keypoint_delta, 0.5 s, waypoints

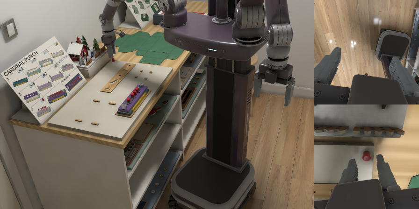R -342 980 2001, 0 100 0, 18 0 98, 38. L 334 707 1039, 0 100 0, -80 0 60, 94. Base. Camera 1048, -4 56 83, 100 7 0

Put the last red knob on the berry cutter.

R500530500501499508498499492 L500500500500500499500501499 B500500500
